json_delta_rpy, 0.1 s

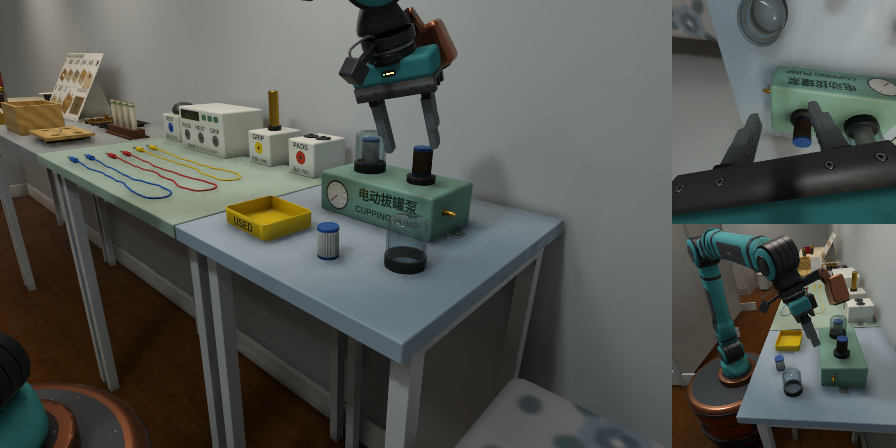R 524 -528 159, 32 -14 -94, -14 97 -20, 56. Camera -52 -805 275, 76 54 -36, 58 -81 1

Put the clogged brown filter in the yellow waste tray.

{"arm": {"position": {"x": 18.4, "y": 6.7, "z": -3.5}, "rotation": {"roll": 2.2, "pitch": -4.9, "yaw": -6.9}}}
